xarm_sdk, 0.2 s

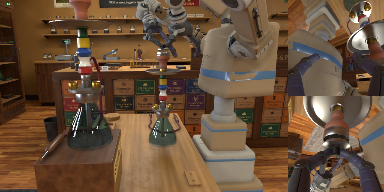R 331 71 471, -35 62 -70, -87 -50 0, 11, tips 0 -14 145, 0 14 146. L 253 182 432, -29 -49 -82, 86 -51 0, 68, tips 0 42 146, 0 -42 146. Base. Camera 444 1052 462, -3 -97 -22, -100 3 -1
right.set_servo_cartesian([330.7, 71.0, 471.4, -180.0, 45.3, -60.3])
right.set_gripper_position(77)
right.move_thumb(0.0, -14.5, 145.2)
right.move_index(0.0, 13.5, 145.9)
left.set_servo_cartesian([253.2, 181.5, 432.5, -179.8, 35.0, 59.6])
left.set_gripper_position(457)
left.move_thumb(0.0, 42.4, 145.8)
left.move_index(0.0, -42.0, 146.3)
base.move(0.0, 0.0, 0.0)

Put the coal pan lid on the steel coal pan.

right.set_servo_cartesian([330.9, 70.8, 462.2, -180.0, 45.3, -60.3])
right.set_gripper_position(0)
right.move_thumb(0.0, -2.6, 139.9)
right.move_index(0.0, -4.3, 137.9)
left.set_servo_cartesian([253.1, 181.7, 432.5, -179.8, 35.0, 59.5])
left.set_gripper_position(456)
left.move_thumb(0.0, 42.2, 145.8)
left.move_index(0.0, -41.7, 146.3)
base.move(0.1, 0.0, 0.0)
